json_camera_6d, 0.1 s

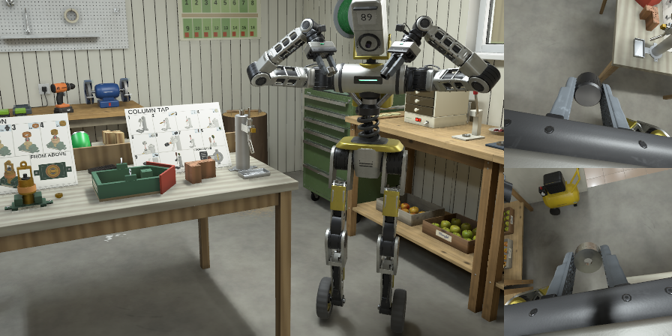R 292 -366 1871, 32 87 -37, -89 13 -44, 35. L 489 -346 1797, -61 79 -3, -36 -25 90, 33. Base. Camera 580, -1 -96 -27
{"right": {"position": [0.292, -0.366, 1.871], "rotation": [0.332, -0.470, -0.818, -0.889, 0.134, -0.438], "gripper": 0.035}, "left": {"position": [0.489, -0.346, 1.797], "rotation": [-0.706, -0.558, -0.437, -0.363, -0.245, 0.899], "gripper": 0.033}, "base": [0.000, 0.000, 0.000]}

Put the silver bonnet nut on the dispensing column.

{"right": {"position": [0.292, -0.366, 1.872], "rotation": [0.332, -0.470, -0.818, -0.889, 0.134, -0.438], "gripper": 0.025}, "left": {"position": [0.490, -0.347, 1.797], "rotation": [-0.705, -0.558, -0.437, -0.363, -0.245, 0.899], "gripper": 0.024}, "base": [0.024, -0.002, -0.126]}
